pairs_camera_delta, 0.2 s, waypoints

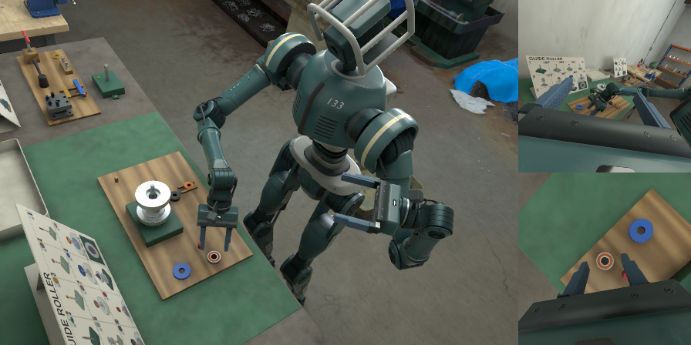R -129 212 1196, -13 93 35, -99 -8 -14, 58. L 188 55 923, -96 -24 12, 26 -72 64, 110. Base. Camera 1095, 15 -68 -72

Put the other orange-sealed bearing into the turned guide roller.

R: position x=+3 y=+2 z=+4 rotation rx=-0.1 ry=+0.2 rz=-0.5 | L: position x=+0 y=+0 z=+0
